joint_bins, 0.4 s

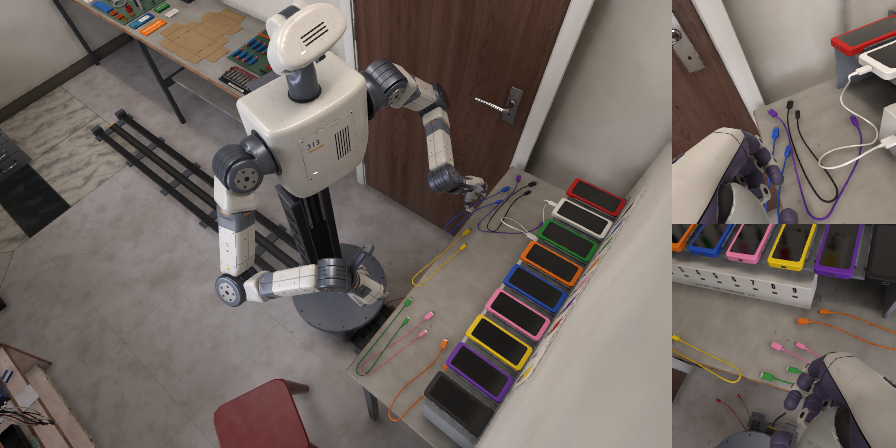R joints 14 27 -27 126 52 -96 54, 371 -63 1023, -51 44 -74, 86 21 -47, 11, tips 17 29 107, 17 66 108, 6 43 74, -10 40 66, -22 39 60. L joints -15 46 -20 128 -5 -108 141, 348 393 931, 36 8 -93, 21 -98 0, 12, tips 17 -28 107, 18 -67 108, 6 -43 74, -10 -40 66, -22 -39 60. Torso joints 850. Base. Camera 793 -361 2104, -49 25 -84, 59 80 -10

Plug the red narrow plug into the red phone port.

132 126 127 121 129 128 126 30 128 128 128 128 128 128 128 128 128 128 128 128 128 128 128 134 126 127 122 130 129 125 33 128 128 128 128 128 128 128 128 128 128 128 128 128 128 128 128 53 111 128
